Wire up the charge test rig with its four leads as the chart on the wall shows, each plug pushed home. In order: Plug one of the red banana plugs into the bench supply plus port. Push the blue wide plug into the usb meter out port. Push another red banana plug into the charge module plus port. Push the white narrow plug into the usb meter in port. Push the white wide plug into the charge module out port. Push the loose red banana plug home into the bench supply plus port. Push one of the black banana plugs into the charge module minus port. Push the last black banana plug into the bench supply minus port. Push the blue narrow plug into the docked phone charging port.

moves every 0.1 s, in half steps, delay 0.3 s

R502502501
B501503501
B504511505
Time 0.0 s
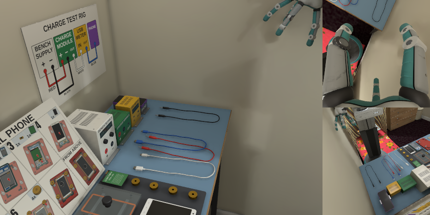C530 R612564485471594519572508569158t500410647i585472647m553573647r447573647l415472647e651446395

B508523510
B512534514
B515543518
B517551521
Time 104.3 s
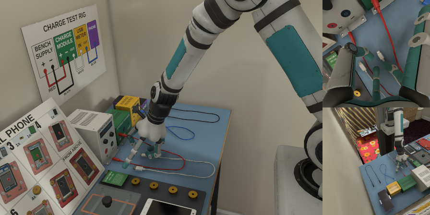C530 R480657440467594509591534478028t500478632i613463629m513518632r488518632l391465633e554515390

R507514508
R506510505
R507508500
R507506498
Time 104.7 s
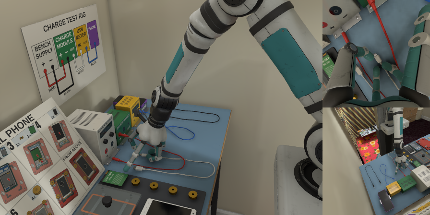C530 R480661442467594509591534478028t500478632i613463629m513518632r488518632l391465633e551518392

hold
hold
hold
R506506499
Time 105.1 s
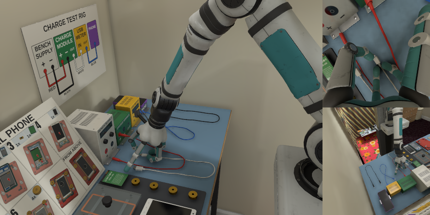C530 R480662443467594509591534478028t500478632i613463629m513518632r488518632l391465633e551519393

R506508499
R506510499
R504510498
R504510498m500501501r499501501
hold
Rr499502501
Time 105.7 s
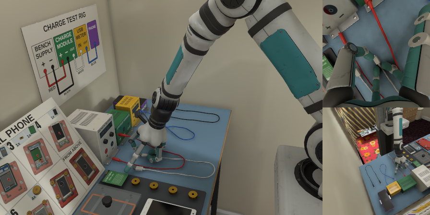C530 R481662443467594508592534478027t500478632i613463629m513517632r487517632l391465633e551519393

Rr499502502
Rt500501500m499500501r500501501
R504510498t500504501m497497501r502498502
R504512498r503498501
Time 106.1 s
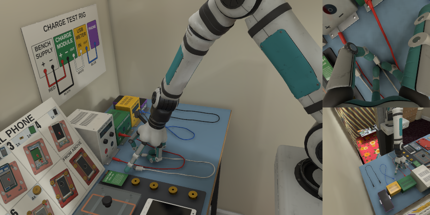C530 R481662443467594508592534478026t500478632i613463629m513517632r487516631l391465633e551519393

Rt500505500m497497500r503497501
Rt500505500m496496500r504497500
Rt500505500r503497500
Rt500505500m496497500r503497500
Rt500505500m496497500r503497501
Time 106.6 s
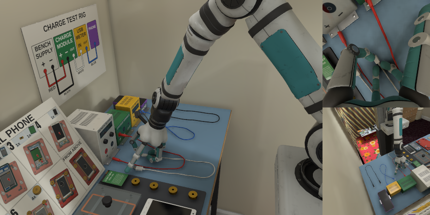C530 R481663442468594508592533478020t500482633i613463629m511514633r488514632l391465633e551519394

Rt500505500m499501500r500501501
Rt500505500r500502500
Rt500505500
Rt500505500
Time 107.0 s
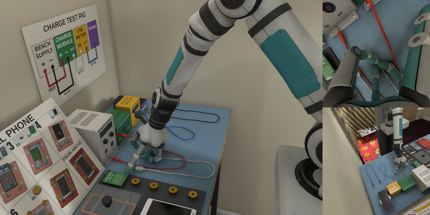C530 R481663442468594508592533478011t500489633i613463629m509510633r490511633l391465633e551520394

Rt500504501
Rt500504501
Rt500504501
Rt500500499m498497498r502498499
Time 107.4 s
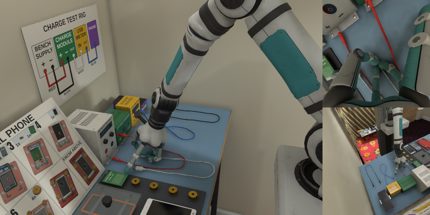C530 R481663443467594508592534479008t500495632i613463629m509512633r490513633l391465633e550520394

Rt500502497i498501502m496494495r504495496l498499498
Rt500505495i494502505m494491493r506492494l501500501
Rt500506495i493502506l504501504
Ri494502505l505502504
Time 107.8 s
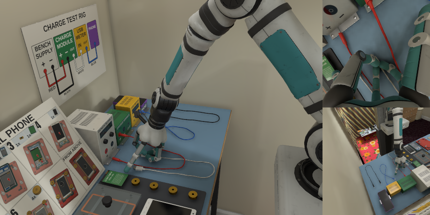C530 R480663443467594508592534479006t500499631i613463629m509513633r490513633l391465633e551519394

R503510500t500504497i494502505r506495495l506502504
R503512500i494502505l506502504
Ri494502504l506502504
Rm493494494l507502504
